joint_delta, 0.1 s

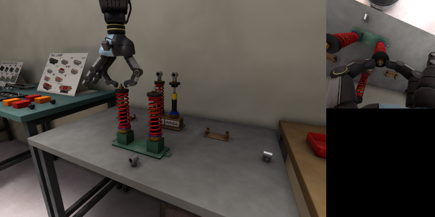R joints 16 31 35 111 -25 45 -68, 654 128 238, 1 0 -100, -20 98 0, 22, tips 0 -24 158, 30 124 157, 0 21 160, -30 125 157. Torso joints 509. Camera 141 -244 343, 89 35 -30, 37 -93 0

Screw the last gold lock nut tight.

R542518557500455515295500t500500500i500500500m500500500r500500500
